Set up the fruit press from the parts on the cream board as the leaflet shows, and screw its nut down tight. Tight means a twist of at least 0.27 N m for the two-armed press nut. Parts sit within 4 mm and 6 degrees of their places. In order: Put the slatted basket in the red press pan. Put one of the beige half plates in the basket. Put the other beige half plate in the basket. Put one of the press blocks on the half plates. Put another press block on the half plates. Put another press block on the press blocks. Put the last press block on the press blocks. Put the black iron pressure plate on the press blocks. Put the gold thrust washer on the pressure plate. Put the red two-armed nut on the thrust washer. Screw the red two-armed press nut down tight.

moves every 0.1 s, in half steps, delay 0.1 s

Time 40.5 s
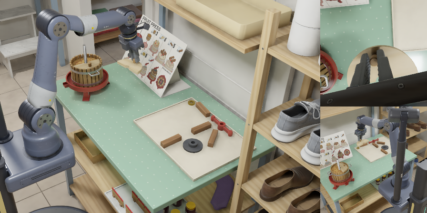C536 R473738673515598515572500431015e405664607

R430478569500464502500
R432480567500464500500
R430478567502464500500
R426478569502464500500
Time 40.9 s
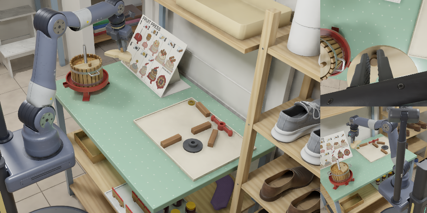C536 R458733689510598518589499454015e402665611

R426480569500464500500
R426484567500464500500
R424484568500464502500
R422486568500464502500
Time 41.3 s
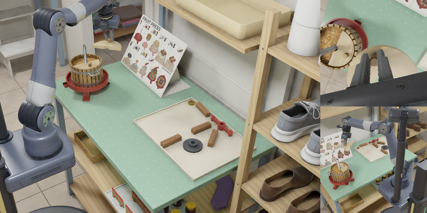C536 R442729704505598520598499480015e400666617

R420490568502464500500
R420494566502464500500
R421500564500464500500
R417508563500464500500
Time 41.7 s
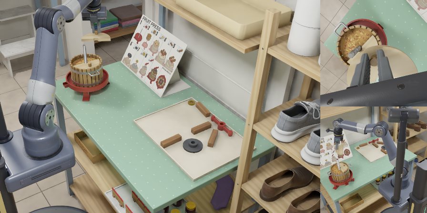C536 R424727720499598521600500508015e398670627

R417522557502464500500
R424538548502466500500
R440560532500468500500
R459576512500472500500
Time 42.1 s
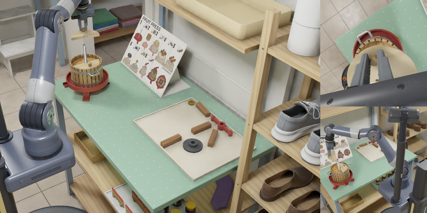C536 R406733733493598519594500535015e394676638

R481588490500476502500
R499590476500482500500
R509574473502490500500
R511548477
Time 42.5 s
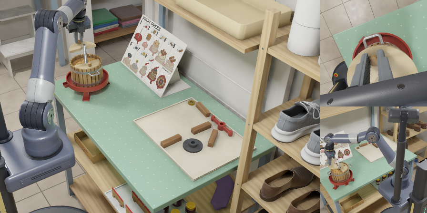C536 R401752733489598517586500551015e393678640

R507522487
R503506494
hold
hold
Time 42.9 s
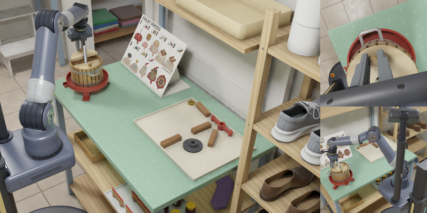C536 R402759730489598518585500553015e394677639

hold
hold
hold
R502498496
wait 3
R501500488500498502500
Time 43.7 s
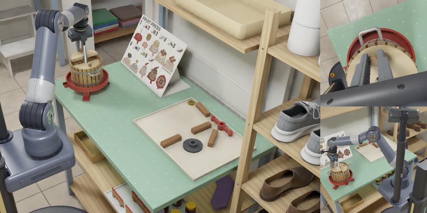C536 R403759730489598518585500553015e394677639

R504504482500496502500
R503514486500496502500
R501522494
R500526498
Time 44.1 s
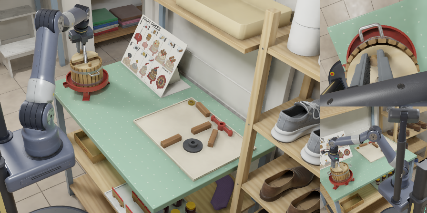C536 R403760728487598518584501554015e394676638

R500522498
R500516498
R498510498
R498504498
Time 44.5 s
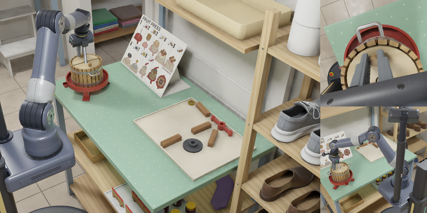C536 R403765728487598517584501555015e395678640

hold
hold
R500500498500500500511
hold
hold
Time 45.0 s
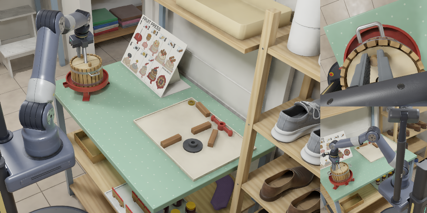C536 R403766728487598517584502555016e395678640

hold
R502486496
R507466493
R522452498502502500500
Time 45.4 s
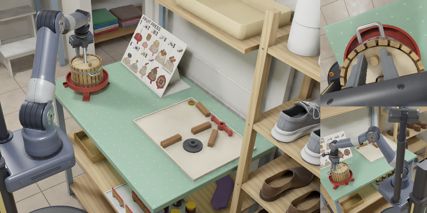C536 R403765728487598517584502555026e395678640

R545444513502506500500
R569450517504510502500
R591464514508516505500
R599482495510520505500
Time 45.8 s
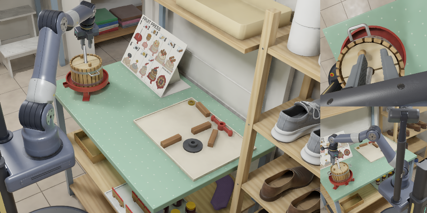C536 R415754730487597520587501550026e401678639

R600496472512524505500
R591504454514524503500
R587512441514524503500
R580516432514526503500
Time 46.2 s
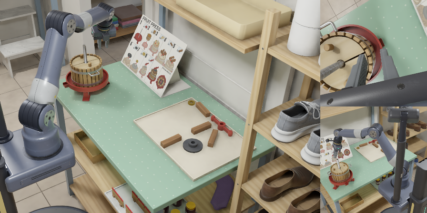C536 R434753726487595530593501536026e406676634

R574518428514524501500
R569520423512522501500
R567522419510520501500
R565522418510518501500
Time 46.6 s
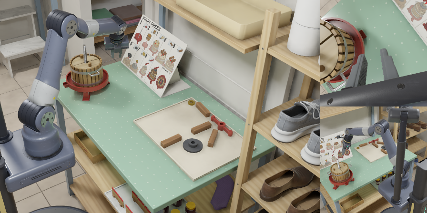C536 R451758710492591541598501518026e410671623

R565524417510518501500
R563524418508518499517
R563524418508516499500
R563522416508516499500
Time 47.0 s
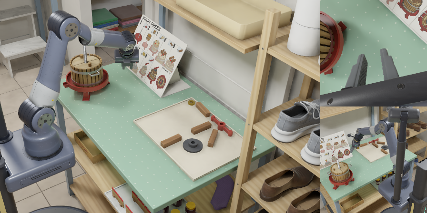C536 R467764691498587550600501503033e415669612

R566524415506514499500
R563524416506514499500
R563524416506514499500
R563522416506512499500
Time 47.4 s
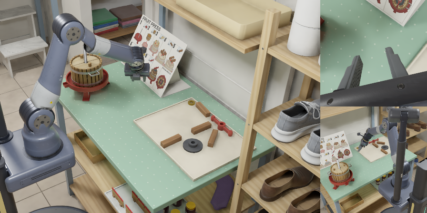C536 R480769675503584554600501493043e419669607

R565524417504510498500
R565524418504510498500
R565522420504510498500
R567522419504510498500
